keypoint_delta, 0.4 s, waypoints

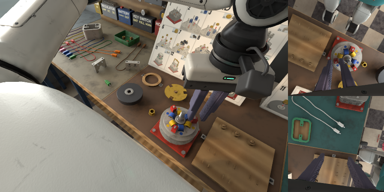R 354 262 20, 0 100 0, -62 0 -79, 70. L 139 296 180, 0 100 0, -100 0 10, 21. Base. Camera 1254, 0 77 64, 100 0 0

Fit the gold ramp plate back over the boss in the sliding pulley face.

R500500500499500500499500500 L494494563501501507498501492 B500500500
